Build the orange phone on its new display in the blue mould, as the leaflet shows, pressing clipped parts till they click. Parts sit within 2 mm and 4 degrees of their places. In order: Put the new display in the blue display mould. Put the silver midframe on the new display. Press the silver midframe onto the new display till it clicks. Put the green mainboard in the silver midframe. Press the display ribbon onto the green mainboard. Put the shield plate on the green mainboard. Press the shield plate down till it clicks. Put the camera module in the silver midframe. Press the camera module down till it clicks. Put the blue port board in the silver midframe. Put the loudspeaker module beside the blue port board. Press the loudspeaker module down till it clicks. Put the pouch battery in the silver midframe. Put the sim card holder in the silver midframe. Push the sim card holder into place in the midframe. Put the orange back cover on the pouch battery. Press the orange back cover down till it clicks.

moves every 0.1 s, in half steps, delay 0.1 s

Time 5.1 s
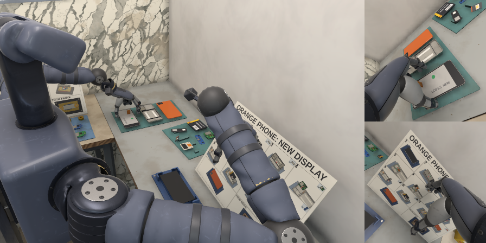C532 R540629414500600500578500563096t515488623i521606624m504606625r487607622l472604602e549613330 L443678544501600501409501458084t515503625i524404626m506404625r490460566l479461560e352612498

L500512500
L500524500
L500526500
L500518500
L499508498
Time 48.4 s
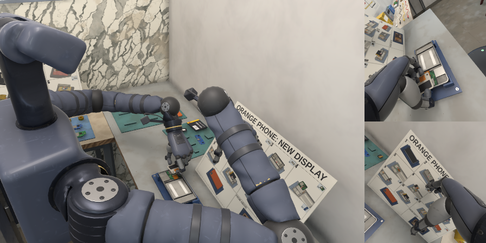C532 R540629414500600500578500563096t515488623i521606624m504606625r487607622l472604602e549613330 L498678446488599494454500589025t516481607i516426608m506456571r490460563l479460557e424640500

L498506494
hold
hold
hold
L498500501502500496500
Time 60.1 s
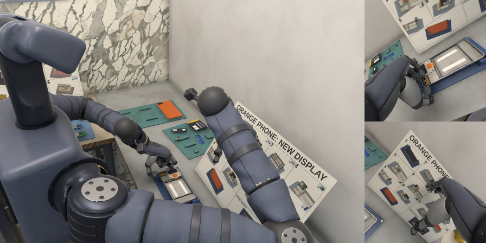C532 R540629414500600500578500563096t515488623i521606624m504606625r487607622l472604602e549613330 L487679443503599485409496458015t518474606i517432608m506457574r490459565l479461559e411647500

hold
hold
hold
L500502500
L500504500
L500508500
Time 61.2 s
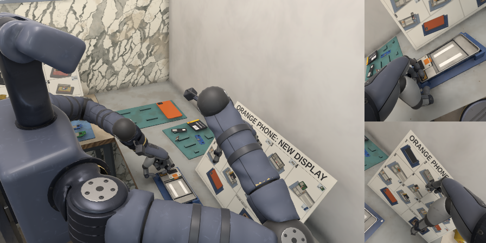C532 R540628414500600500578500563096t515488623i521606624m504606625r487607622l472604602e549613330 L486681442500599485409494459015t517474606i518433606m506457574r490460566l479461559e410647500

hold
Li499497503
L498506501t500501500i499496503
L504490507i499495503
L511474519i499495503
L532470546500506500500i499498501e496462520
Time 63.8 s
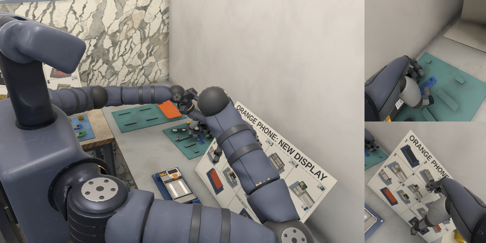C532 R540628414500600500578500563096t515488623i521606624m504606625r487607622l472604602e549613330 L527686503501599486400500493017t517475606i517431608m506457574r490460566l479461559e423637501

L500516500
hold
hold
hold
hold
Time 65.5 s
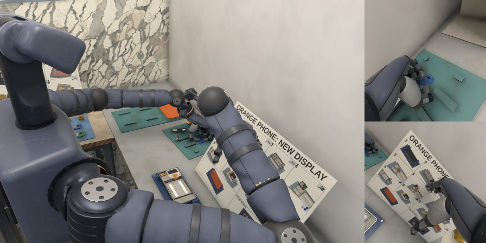C532 R540629414500600500578500563096t515488623i521606624m504606625r487607622l472604602e549613330 L527688503501599486400500493010t517471606i518437608m506457571r491460563l479461557e423637501

L500480500i501505498m500500497l501499498
Lm500500497r500500497l500499498
hold
L500500500
Lm500499498r499499499l500499498
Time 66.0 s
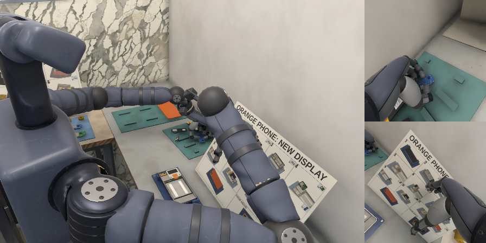C532 R540629414500600500578500563096t515488623i521606624m504606625r487607622l472604602e549613330 L527685503501599486400500493010t517471607i518437608m506457567r491460559l479460554e423637502

L499494498
L496484498
L484476490500492500500
L461476476500478500500
L436482463500462500500
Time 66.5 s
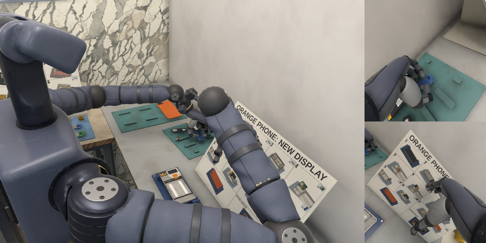C532 R540629414500600500578500563096t515488623i521606624m504606625r487607622l472604602e549613330 L523681500502599487401500485010t517471607i518437608m506456565r490459558l478459553e418635504

L417488450502450499500e422498517
L408494442503444500500e427502510
L407500440501442502500e443512501
L409502441501442502500e458520497
L409504441501442502500e475522492
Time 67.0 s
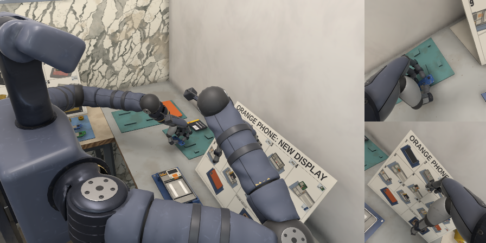C532 R540629414500600500578500563096t515488623i521606624m504606625r487607622l472604602e549613330 L500679486508599491420501440010t517471607i518437608m506456565r490459558l478459553e400638506

L412510444501442502500
L416522448500444503500
L436534460500454503500
L466538479501470504500
L488530492501484504500
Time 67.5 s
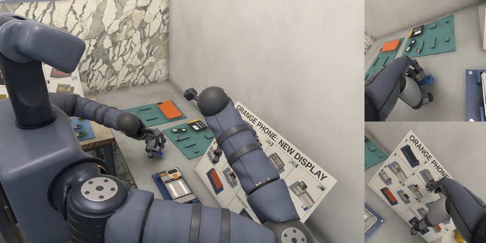C532 R540628414500600500578500563096t515488623i521606624m504606625r487607622l472604602e549613330 L482685475511599496453502412010t518471607i518437608m506456565r490459558l478459553e399646501

L497516497
hold
hold
L500500500
L501502502
L501506502
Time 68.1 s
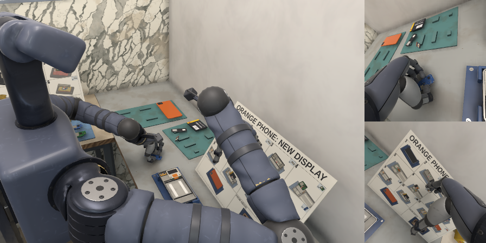C532 R540629414500600500578500563096t515488623i521606624m504606625r487607622l472604602e549613330 L481687475510599497456502410010t518471607i518437608m506456565r490459558l478459553e400648501

L500508500
L499508498
L500506500
hold
hold
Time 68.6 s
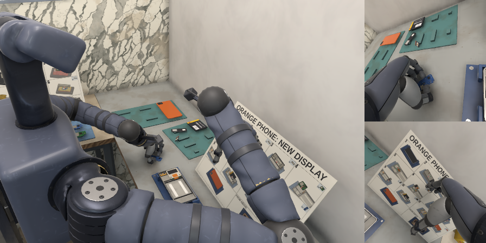C532 R540628414500600500578500563096t515488623i521606624m504606625r487607622l472604602e549613330 L481689475510599497456502410010t518471607i518437608m506456565r490459558l478459553e399648500

hold
Lt500499499i500502499
Lt500500499i500501500
Lt500502500i500498500
Lt500503501i500497500
Lt500504501i500496500
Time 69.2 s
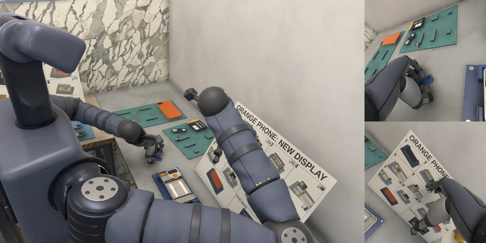C532 R540629414500600500578500563096t515488623i521606624m504606625r487607622l472604602e549613330 L481689475510599497456502410011t517472606i518436608m506456565r490459558l478459553e399648500

Lt500501500m500501504r500500502l500502502
Lt500501500
hold
L500496500m500500502r500500502l501500502
L499490498
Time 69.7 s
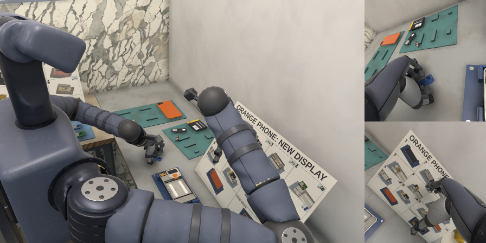C532 R540629414500600500578500563096t515488623i521606624m504606625r487607622l472604602e549613330 L481689475510599497456502410015t518474607i518432608m506457569r490459560l478461554e399648500

L499482498m500500502r500500502
L500476500i500500499m500500503r500501503l500500502e505486509
L500478500m500500503
L500488500m500500503r500500502l500500502
Lr500500502l500500502
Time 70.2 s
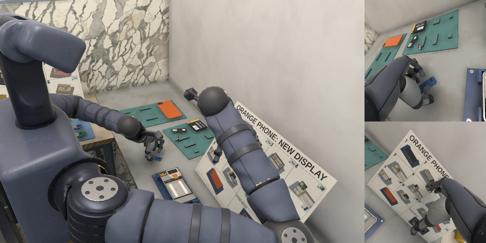C532 R540629414500600500578500563096t515488623i521606624m504606625r487607622l472604602e549613330 L481684475510599497456502410015t518474607i518433608m506457573r490460564l478461557e401646502

hold
hold
L496478501500502500500
L494462502500506500500
L494470502500526500500
L496492501500548500500
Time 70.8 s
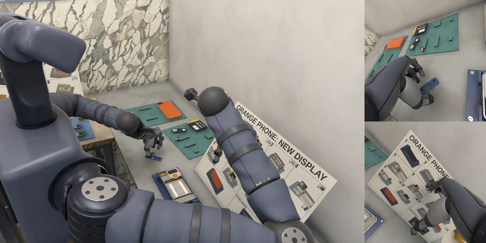C532 R540629414500600500578500563096t515488623i521606624m504606625r487607622l472604602e549613330 L481679475510599496452502412015t518474607i518433608m506457574r490460566l478461559e398643503

L497502503499558498500
L497504503499560498500
L498502501499562498500
L500502500499562498500e450456509
L498502501499562498500
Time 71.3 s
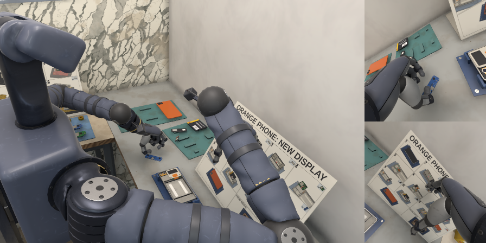C532 R540629414500600500578500563096t515488623i521606624m504606625r487607622l472604602e549613330 L480680475506599492414501450015t518474607i518433608m506457574r490460566l478461559e383633506

L500504503497560500500
L500504503497560500500
L498504501499562498500
L500502500499562498500
L501502502500560500500
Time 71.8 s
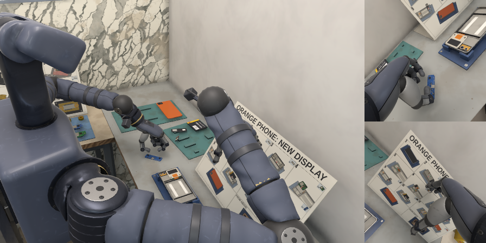C532 R540628414500600500578500563096t515488623i521606624m504606625r487607622l472604602e549613330 L479681475501599488400501504015t518474607i518433608m506457574r490460566l478461559e379627507

L500504500500560500500
L500504500498562501500
L500502500498562501500
L500502500500562500500
L499504498500560500500
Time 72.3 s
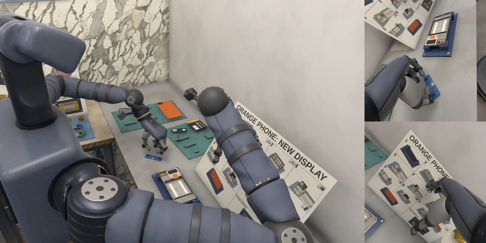C532 R540629414500600500578500563096t515488623i521606624m504606625r487607622l472604602e549613330 L479681475493599489417501556015t518474607i518433608m506457574r490460566l478461559e387628508

L499504498498560501500
L500504500498562501500
L502502499500562500500
L502502499501560502500e560500499
L499504498501560502500
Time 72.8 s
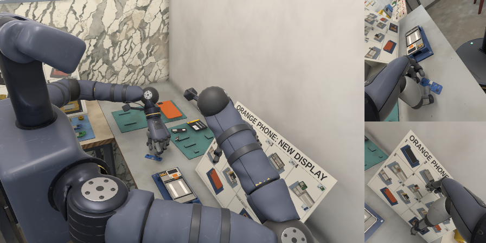C532 R540629414500600500578500563096t515488623i521606624m504606625r487607622l472604602e549613330 L479682475489599494460501592015t518474607i518433608m506457574r490460566l478461559e402631508

L499504498501560502500
L499504498501560502500
L500504500501560502500
L499504498501558502500
L499506498500546500500
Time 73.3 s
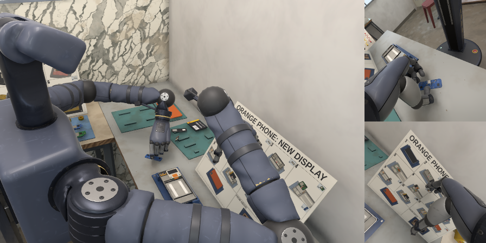C532 R540629414500600500578500563096t515488623i521606624m504606625r487607622l472604602e549613330 L479683476486599502515500599015t518474607i518433608m506457574r490460566l478461559e417632505

L499510498500532500500e526496493
L500508500501516502500
L500502500
hold
L500500500500500500500
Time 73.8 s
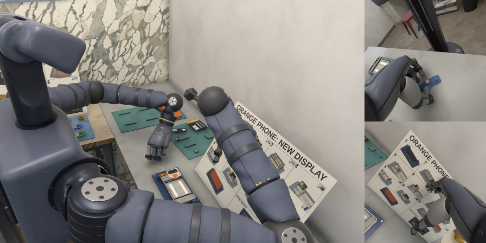C532 R540629414500600500578500563096t515488623i521606624m504606625r487607622l472604602e549613330 L479685475487599505534500594015t518474607i518433608m506457574r490460566l478461559e421631504

L500500500
L500502500
L500512500
L500522500
L500524500500502500500
L500518500
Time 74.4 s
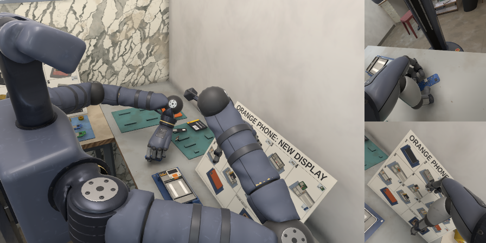C532 R540629414500600500578500563096t515488623i521606624m504606625r487607622l472604602e549613330 L479688475486599505535501594015t518474607i518433608m506457574r490460566l478461559e421633504

hold
hold
Lt500496500i500504500
Lt500495500i500505500
hold
Li501504500
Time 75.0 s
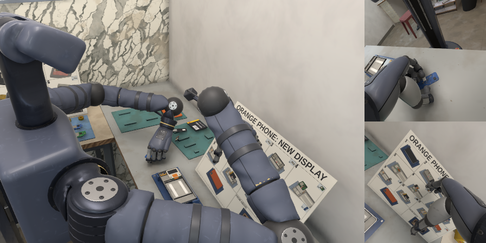C532 R540629414500600500578500563096t515488623i521606624m504606625r487607622l472604602e549613330 L479689476487599505535500594010t518471606i518436608m506457574r490460566l478461559e421633504

Lt499501500i500501500
Lt500499499i501503499m500500498r500500498l501500499
Lt500498499m500500497r500500497l501500497
L500500500t500497499i500504499m500500497
L500496500m500500497r500500497
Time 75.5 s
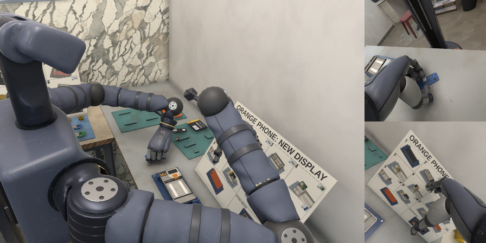C532 R540629414500600500578500563096t515488623i521606624m504606625r487607622l472604602e549613330 L479689475487599505535500594010t518471606i518437608m506457572r490460564l479460557e421633504

L499486498m500500497r500500497l500500498
L500480500
L500484500i501504498m500500497r500499497l500499498
hold
hold
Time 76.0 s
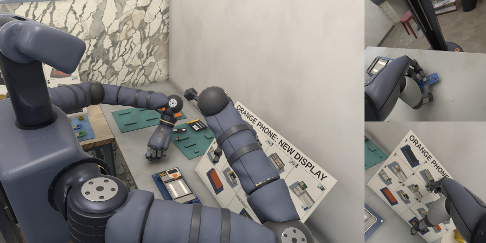C532 R540628414500600500578500563096t515488623i521606624m504606625r487607622l472604602e549613330 L479686475487599505535500594009t518471607i518437608m506457568r490460560l479460554e421632504

Lm500499498r500499499l500499499
L500498500
L500490500
L502478496500498500500
L510462481500490500500
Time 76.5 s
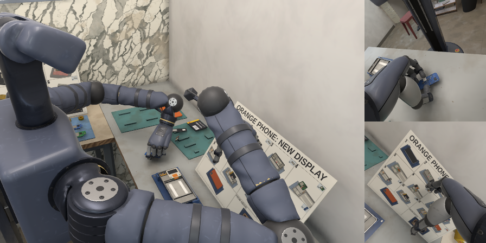C532 R540629414500600500578500563096t515488623i521606624m504606625r487607622l472604602e549613330 L479684475487599505535500594010t518471607i518437608m506456565r490459559l478459553e421631504

L520454462500480500500
L533462434501470502500e519490497
L543476413501466502500e531498490
L550490402501464502500e538508483
L550498402498464501500e538512480
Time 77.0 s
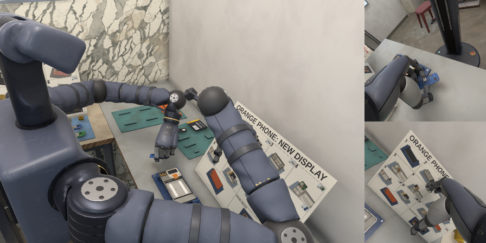C532 R540628414500600500578500563096t515488623i521606624m504606625r487607622l472604602e549613330 L488676457485599502509499600010t518471607i518437608m506456565r490459559l478459553e427630502

L550502402498464501500
L550500402500464500500
L550500402500464500500
L550502402500464500500
L548506403498464501500e545506469
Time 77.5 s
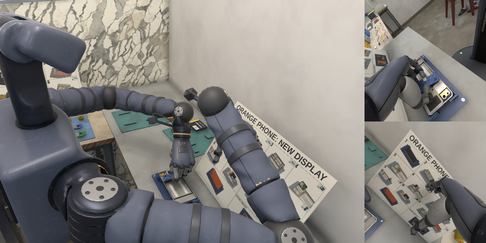C532 R540629414500600500578500563096t515488623i521606624m504606625r487607622l472604602e549613330 L501676431483598497477499597010t518471607i518437608m506456565r490459559l478459553e439633495

L545510411497466500500e542504469
L532518439499476498500
L517522467502486499500
L506516489
L503506497499498498500
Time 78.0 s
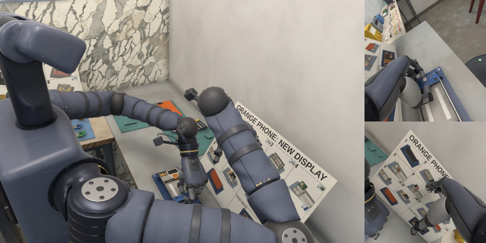C532 R540629414500600500578500563096t515488623i521606624m504606625r487607622l472604602e549613330 L509680416483598494459499591010t518471607i518437608m506456565r490459559l478459553e446635489

hold
hold
L500500500498498501500
L500502503494498502500
L500504503494498502500
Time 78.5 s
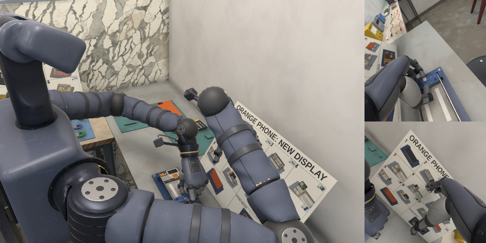C532 R540629414500600500578500563096t515488623i521606624m504606625r487607622l472604602e549613330 L509680416483598491458501591010t518471607i518437608m506456565r490459559l478459553e445636489

L501506502497500503500
L500504500498500501500
L500500500
hold
hold
L500500500t500498499i500503499
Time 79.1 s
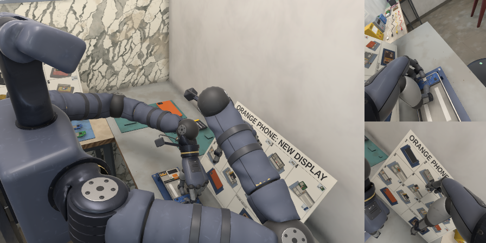C532 R540629414500600500578500563096t515488623i521606624m504606625r487607622l472604602e549613330 L509681416482598489458502591010t518471607i518437608m506456565r490459559l478459553e445637489

Lt500499500i500501500
Lt500501500i500499500
Lt500503500i500498500
Lt500504500i500496500
Lt500503500m500501503r500500502l500501502
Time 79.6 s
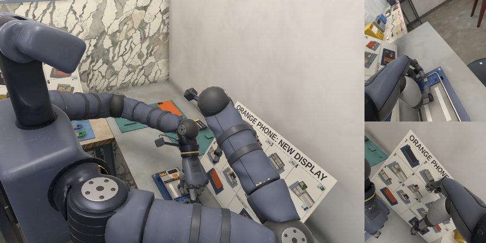C532 R540629414500600500578500563096t515488623i521606624m504606625r487607622l472604602e549613330 L509681416482598489458502591014t518474607i518434608m506456565r490459559l478459553e445637489

Lt499501500m500501506r500502503l500502503
Lm500501507r500502504l500501502
L498498501i499499499m500500505r500502503l500500502
L499482511500498500500m500500503r500500502l501500502
L498466525500492500500r500500502l500500502
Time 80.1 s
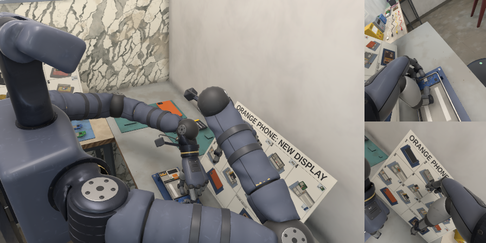C532 R540629414500600500578500563096t515488623i521606624m504606625r487607622l472604602e549613330 L509679417482598489457502590015t517474607i517432608m506457573r490461563l478460556e445636490

L496468548500472500500m500500501r500500502l500500502
L494480566500452500500r500500502l500500502
L493490577500442500500
L494498579502440499500m500500501r500499501l501501501
L494502579502438499500e429484537
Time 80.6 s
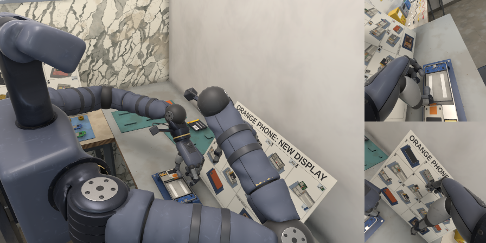C532 R540628414500600500578500563096t515488623i521606624m504606625r487607622l472604602e549613330 L508674434488598484424502565015t517474607i517432607m506457574r490460566l478460559e429633501

L494502576503440500500
L494500576503440500500
L496500578502440499500
L493502577500440500500
L493502577501440502500
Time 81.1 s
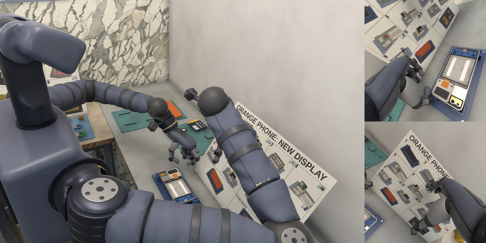C532 R540628414500600500578500563096t515488623i521606624m504606625r487607622l472604602e549613330 L507675455499598481401502515015t517474607i517432607m506457574r490460566l479461559e413630507

L494502576501438502500
L494502576503438500500
L494502576503440500500
L494504576501440502500
L496502575501438502500e493500501
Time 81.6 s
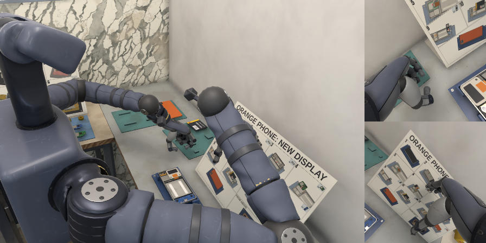C532 R540628414500600500578500563096t515488623i521606624m504606625r487607622l472604602e549613330 L506675476508598484408501460015t517474607i517432607m506457574r490460566l479461559e405632507

L496502575501438502500
L496502578503440503500
L494504576503440503500
L496502575501440502500
L497502574501440502500
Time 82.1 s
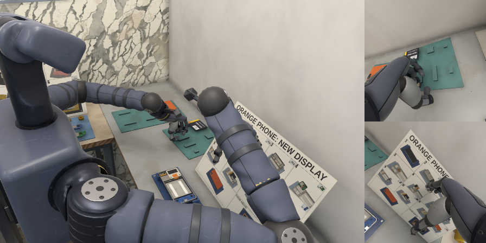C532 R540629414500600500578500563096t515488623i521606624m504606625r487607622l472604602e549613330 L504676497514599491444500417015t517474607i517432607m506457574r490460566l479461559e407633507

L496502575501440502500e529498496
L496504575500440503500
L496508575500440503500
L496516569500442503500
L498526549501454502500
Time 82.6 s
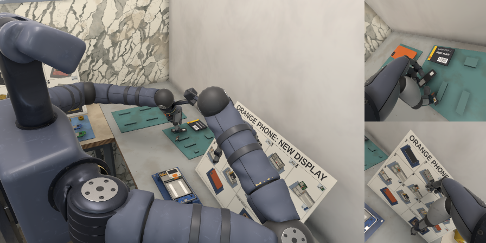C532 R540629414500600500578500563096t515488623i521606624m504606625r487607622l472604602e549613330 L503678517515599499497499400015t517474607i517432607m506457574r490460566l479461559e415634505

L499530527501468502500
L499520511501484502500
L500506503
hold
hold
L499512498
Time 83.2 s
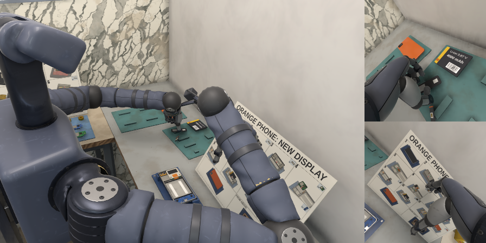C532 R540628414500600500578500563096t515488623i521606624m504606625r487607622l472604602e549613330 L503682521514599501511500401015t517474607i517432607m506457574r490460566l479461559e419636503

L499522498
L499522498
L500514500
L500508500
hold
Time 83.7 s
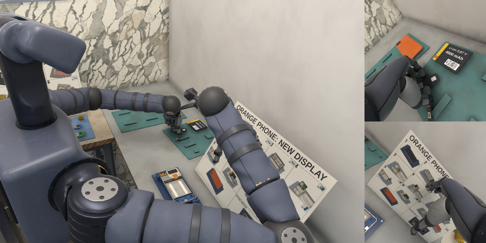C532 R540629414500600500578500563096t515488623i521606624m504606625r487607622l472604602e549613330 L503686520514599502511500401015t517474607i517432607m506457574r490460566l479461559e419638503

hold
hold
Lt501495499i501505500
hold
hold
Lt500498500i500504500
